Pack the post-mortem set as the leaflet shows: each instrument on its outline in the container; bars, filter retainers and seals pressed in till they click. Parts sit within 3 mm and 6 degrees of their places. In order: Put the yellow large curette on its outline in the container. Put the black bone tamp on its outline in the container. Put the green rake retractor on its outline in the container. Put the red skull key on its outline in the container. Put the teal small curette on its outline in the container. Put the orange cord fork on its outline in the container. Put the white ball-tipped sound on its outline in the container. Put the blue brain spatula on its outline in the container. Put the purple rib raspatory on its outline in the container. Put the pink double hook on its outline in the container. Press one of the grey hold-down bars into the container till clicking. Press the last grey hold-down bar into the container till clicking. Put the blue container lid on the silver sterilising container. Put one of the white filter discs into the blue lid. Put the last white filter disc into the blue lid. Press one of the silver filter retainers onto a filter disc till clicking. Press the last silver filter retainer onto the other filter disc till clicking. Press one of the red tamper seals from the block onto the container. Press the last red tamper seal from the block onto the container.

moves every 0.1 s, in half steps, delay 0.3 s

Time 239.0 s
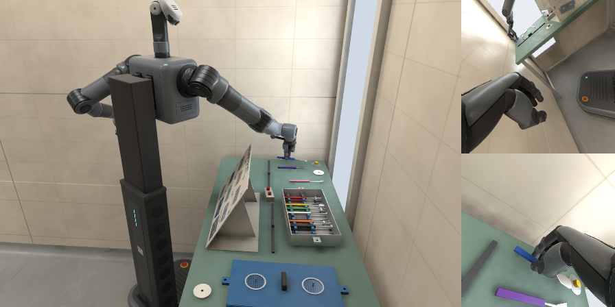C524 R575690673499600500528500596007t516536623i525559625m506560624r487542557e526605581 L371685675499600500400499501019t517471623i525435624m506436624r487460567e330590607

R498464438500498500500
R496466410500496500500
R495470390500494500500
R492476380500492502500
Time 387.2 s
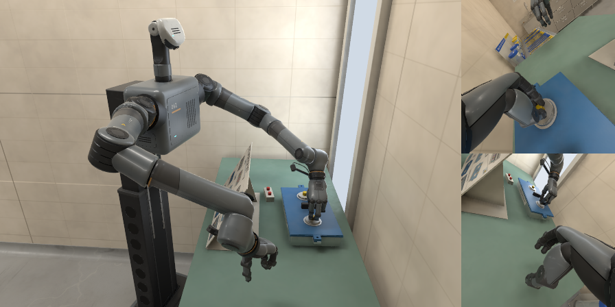C524 R514666429501600500572499569057t516509623i527583625m506584624r487540566e426574432 L574679515498600496504504600008t517468623i524446624m506441624r487458557e528610611

L500498500
hold
hold
L500498500
hold
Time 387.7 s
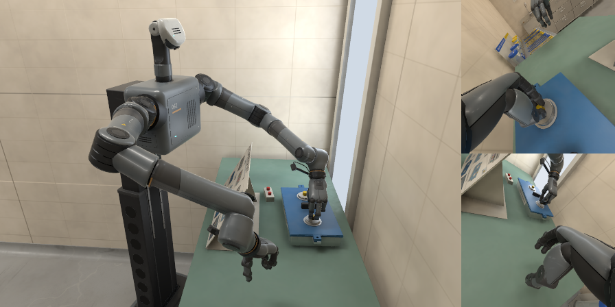C524 R514666429501600500572499569057t516509623i527583625m506584624r487540566e426574432 L574679515498600496504504600008t517468623i524446625m506441624r487458557e528610612

hold
hold
L499500503t503474490i499513494m500513494r500499499
L499502503501500502500
L501510502
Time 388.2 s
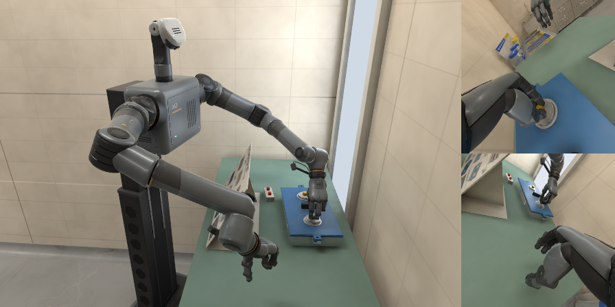C524 R514666429501600500572499569057t516509623i527583625m506584624r487540566e426574432 L574678515498600496504504600008t517468623i524446625m506441624r487458557e528610612

L501516502
L501518502
L501522504t503473489
R502502499 L501524504
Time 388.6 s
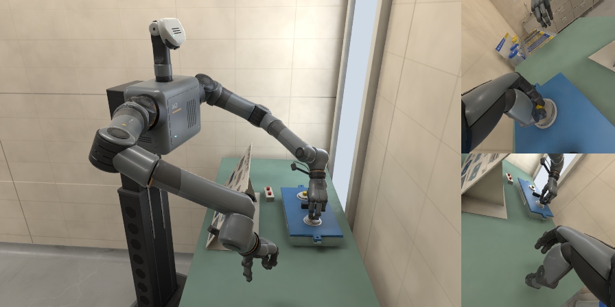C524 R514666429501600500572499569057t516509623i527583625m506584624r487540566e426574432 L574679515497600496504505600007t517468623i524446624m506441624r486457556e528610611

L501526504503500501500t503472488i499513494m500514493
Lt503471488i499514494m500514494
hold
Lt503469486i499515493m500515493
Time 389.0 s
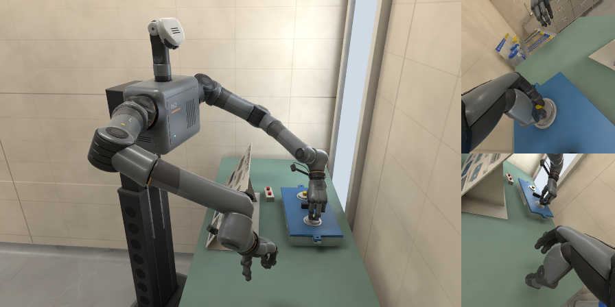C524 R514666430501600500572499569057t516509623i527583625m506584624r487540566e426574432 L574680515498600495504505600007t517468623i524446624m506441623r486457556e528611610

hold
Lm500514493
L501526504m500515493
L501530504
Lt504468486
L501532504
Lt504467485i499515493
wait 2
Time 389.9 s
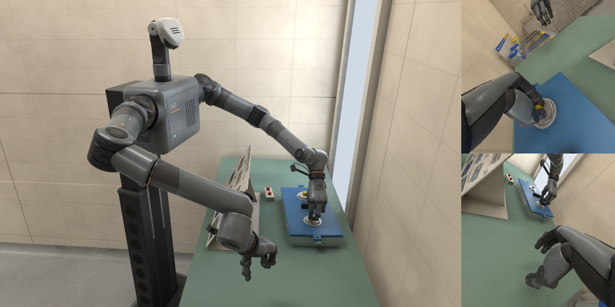C524 R514665430501600500572499569057t516509623i527583625m506584624r487540566e426574432 L574680515498600495504505600007t518468623i524447624m506441623r486457556e528611610

L501524504
L501516504
L501510504
L501502504
L501496504
L501492504t503469486
L501492502t503471487
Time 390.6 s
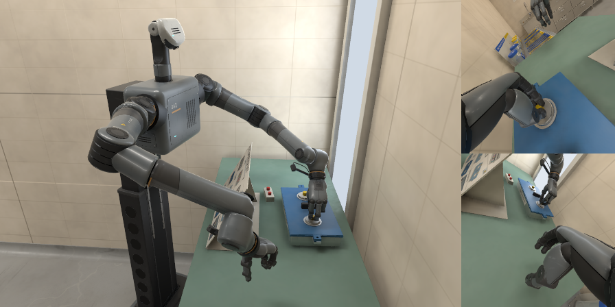C524 R514666429501600500572499569057t516509623i527583625m506584624r487540566e426574432 L573679515497600496504504600007t518467623i524447624m506441624r486457556e528610611

Lt502473488i499513494
Lt502477491i499507497m500516492
Lt501484495i500503499m500513494
Lt501485495
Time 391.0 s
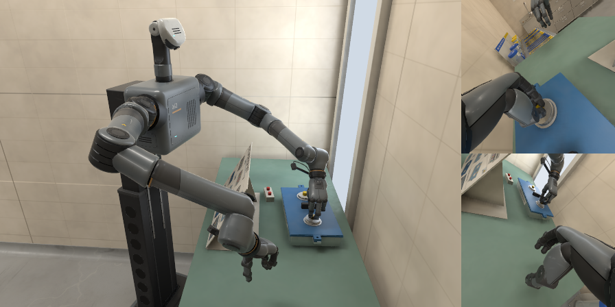C524 R514666429501600500572499569057t516509623i527583625m506584624r487540566e426574432 L573678516497600496504504600003t518465622i524450623m506439625r486457556e528610612

Li500503499
Lt500489496i500502499m500509496
Lt500496499i500501500m500503499
Lt500501500i500499500m500499500
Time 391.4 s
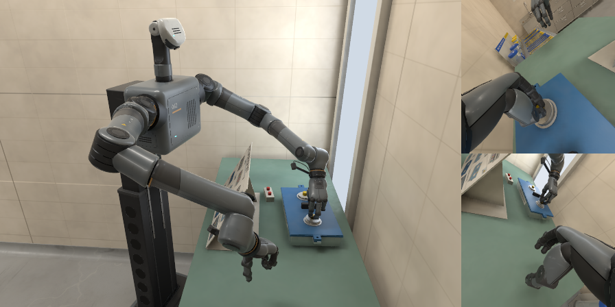C524 R514666429501600500572499569057t516509623i527583625m506584624r487540566e426574432 L574678516497600496504504600004t518465623i524450623m506439625r486457556e528610612

L500502500t500501500i500499500m500499500
Lt500502500i500498500m500499500
Lt500502500i500497500m500498500
L503500501t500505500i501491500m500495499r500501502
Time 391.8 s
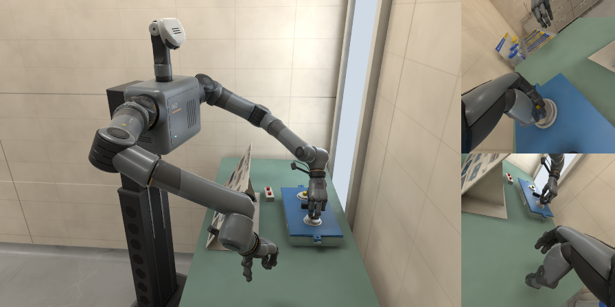C524 R514666429501600500572499569057t516509623i527583625m506584624r487540566e426574432 L573678516497600496504504600008t518467623i524449623m506437625r486457556e528610612

L501496502t500510500i502481501m500489499r500501505
L500492500i502478501r500503506
L500486500t499505501i501487501m500496500r500502506
L500482500i500497501m500501500r500501505
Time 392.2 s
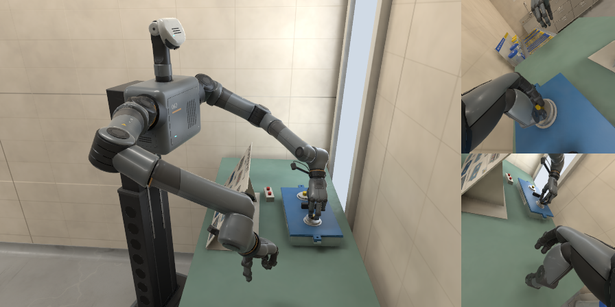C524 R514666429501600500572499569057t516509623i527583625m506584624r487540566e426574432 L574678516497600496504504600016t518471623i524443623m506434625r487458557e528610612

L498482501i500502500r500500504
L498486501
Li500501500
L500498500
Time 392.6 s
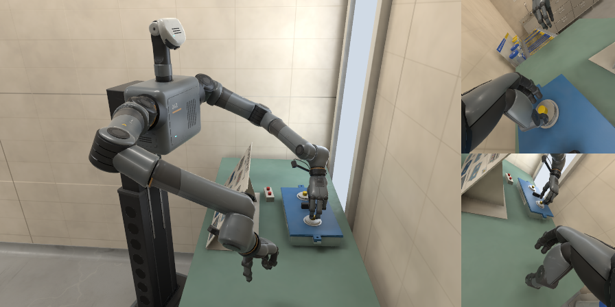C524 R514666429501600500572499569057t516509623i527583625m506584624r487540566e426574432 L574674516497600496504504600033t517478624i526427625m506428625r487460565e529609613

hold
hold
L503508497505500496500t500495500i500505500m500505500
L505516496510500492500
L505520496i500505500m500505500
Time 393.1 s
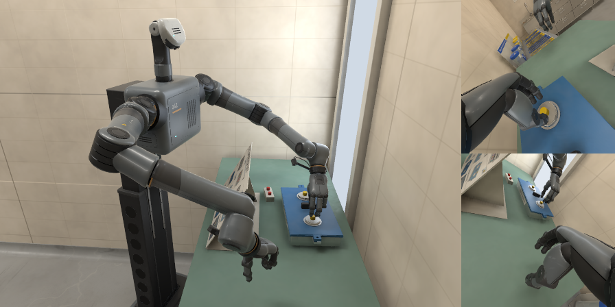C524 R514666429501600500572499569057t516509623i527583625m506584624r487540566e426574432 L574674516497600496504504600033t517478624i526428625m506428625r487460566e529608613

L502520499t500493498i500503499m500503499
L500518500t500499500i500501500m500501500
L501512502
L500514500
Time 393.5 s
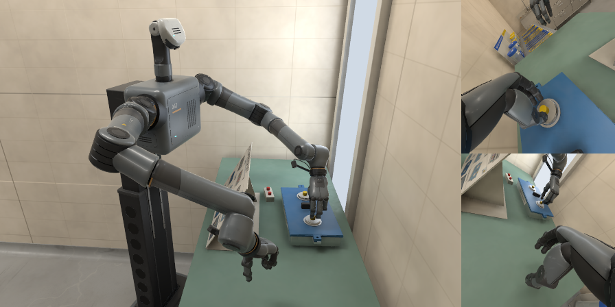C524 R514666429501600500572499569057t516509623i527583625m506584624r487540566e426574432 L575677515500600501504499600021t517472624i525434624m506434624r487460566e529609610

L500518500t500501500
L498520501
L498526501
L499528503
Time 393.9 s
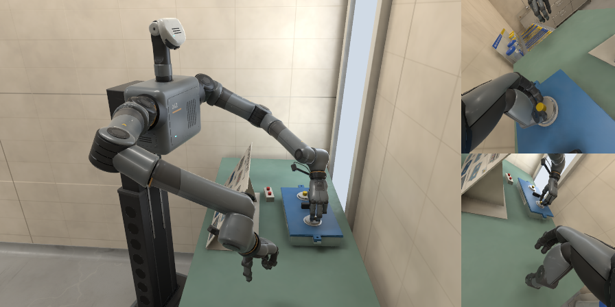C524 R514666430501600500572499569057t516509623i527583625m506584624r487540566e426574432 L575680515500600500504499600022t517473624i525434625m506434625r487460566e529610609

L499530503
Lt500498500e499502498
L499526504
L499518504t500497500i500498501
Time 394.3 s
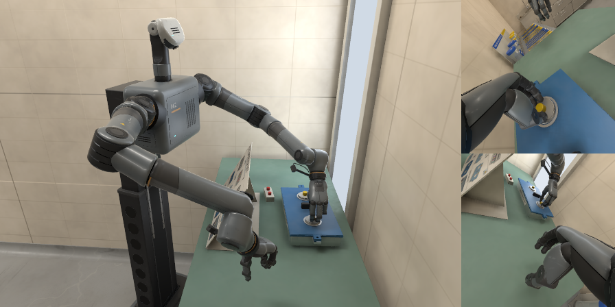C524 R514665430501600500572499569057t516509623i527583625m506584624r487540566e426574432 L575680515501600500504500600022t517474624i525435624m506435624r487460566e528610609

L499508504
L499502503
L499498503500500500500t500498499
L498496501
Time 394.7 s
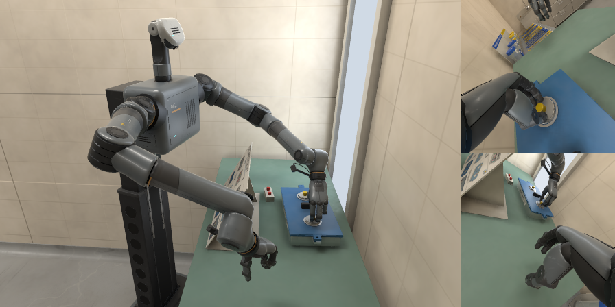C524 R514666430501600500572499569057t516509623i527583625m506584624r487540566e426574432 L575680515501600501504499600021t517472624i525434625m506434625r487460566e529609609

L500494500
L500496500t500501500
Li500501500
hold
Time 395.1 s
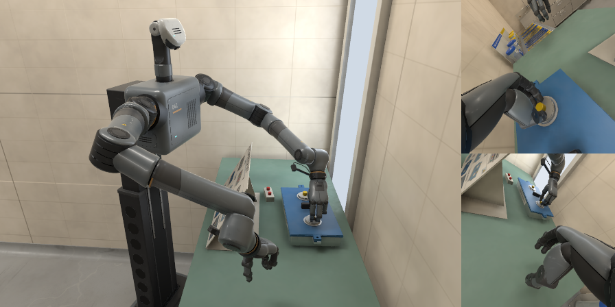C524 R514666429501600500572499569057t516509623i527583625m506584624r487540566e426574432 L575679515501600501504499600020t517471623i525434625m506434625r487460566e529609610

hold
L500508500
L500516500
L498518501
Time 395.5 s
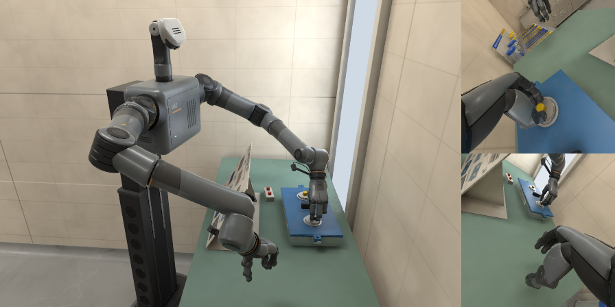C524 R514666429501600500572499569057t516509623i527583625m506584624r487540566e426574432 L575679515501600501504499600020t517471623i525435625m506434625r487460566e529609610

L499524503t500500501i500499500
L499530503i500498500
L499534503
L499536504
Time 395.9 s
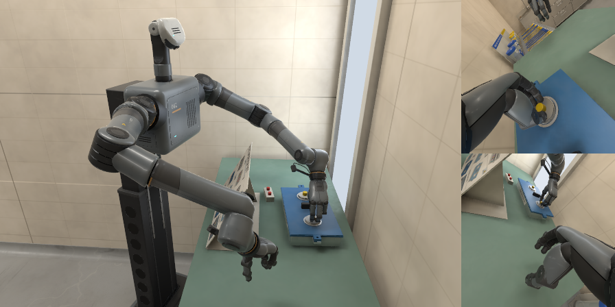C524 R514666430501600500572499569057t516509623i527583625m506584624r487540566e426574432 L575680515501600500504500600020t517472623i525436625m506434625r487460566e529609609

L499538504
Li500497500
hold
Lt501500500i500497501
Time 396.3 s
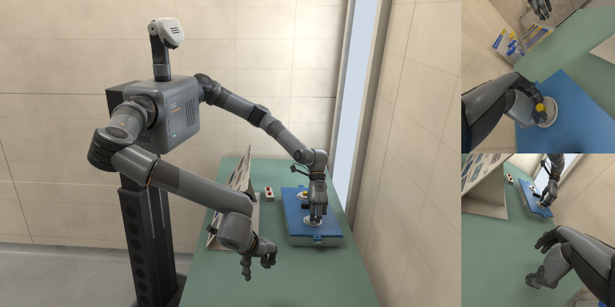C524 R514665430501600500572499569057t516509623i527583625m506584624r487540566e426574432 L575680515502600500504500600020t517472624i525436624m506435624r487460566e529610608

Li500497501
L499536504
L499528504
L499520504m500499501
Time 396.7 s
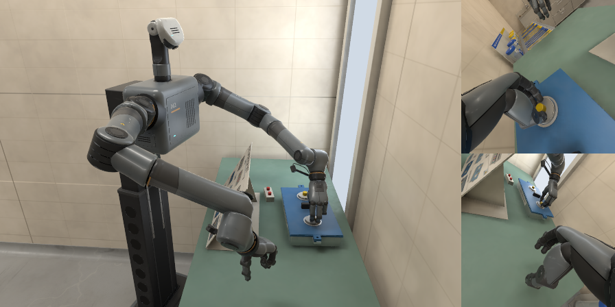C524 R513665430501600500572499569057t516509623i527583625m506584624r487540566e426574432 L575680515502600501504499600021t517472624i525435624m506435624r487460566e529610608

L499514503
L499506503
L499500503i500497501
L499496503i500498501
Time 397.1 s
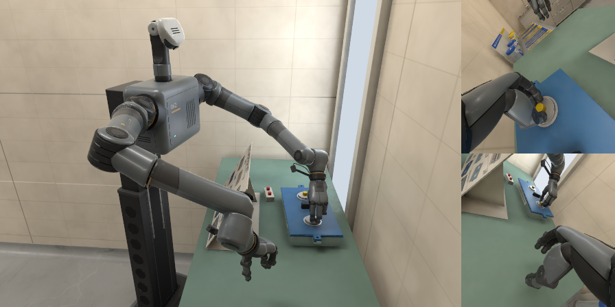C524 R514666430501600500572499569057t516509623i527583625m506584624r487540566e426574432 L575680515501600501504499600021t517472623i525434624m506434625r487460566e529610609

L498496501i500499501
L500496500i500502500
L500496500t499500500m500501499
Li500502499
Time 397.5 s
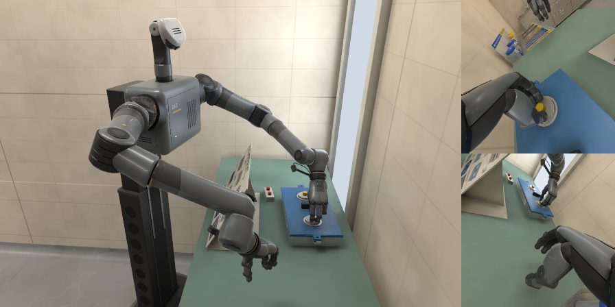C524 R514666429501600500572499569057t516509623i527583625m506584624r487540566e426574432 L575680515501600501504499600023t517472624i525431625m506434625r487460566e529609610

hold
hold
Lt500495500i500505500m500504500
L500498500
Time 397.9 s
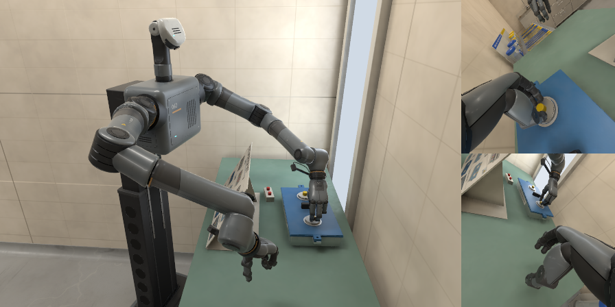C524 R514666429501600500572499569057t516509623i527583625m506584624r487540566e426574432 L575679515501600501504499600021t516472624i525434625m506435624r487460566e529609610

L500500500t500495500i500505500m500504500
Lt501500500i499506500m500504500
Lt500501500i500501500m500504501
Lt501494499i500503499m500501500
Lt501483495i500506497m500504497r500499498
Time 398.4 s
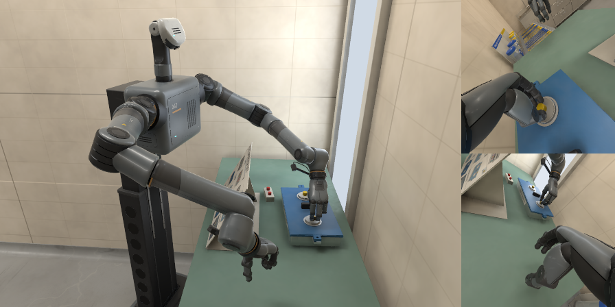C524 R514666430501600500572499569057t516509623i527583625m506584624r487540566e426574432 L575679515501600501504499600014t516469624i525438625m506439624r487460566e529609610

Lt502475491i499511496m500508495r500500497
L500498500t502480493i499509497m500506497
L499496498t502482494r500500497
Li499510497r500500497
